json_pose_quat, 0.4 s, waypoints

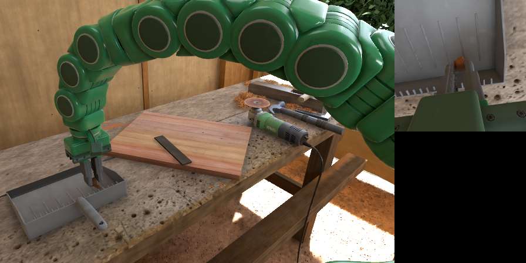R 377 683 65, 0 1 -100, 71 -70 0, 16. Camera -220 401 523, 89 3 -46, 5 -100 4
{"arm": {"position": [0.377, 0.683, 0.065], "rotation": [0.003, -0.922, -0.386, -0.001], "gripper": 0.016}}

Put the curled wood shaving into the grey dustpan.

{"arm": {"position": [0.377, 0.683, 0.035], "rotation": [0.004, -0.922, -0.386, -0.002], "gripper": 0.000}}
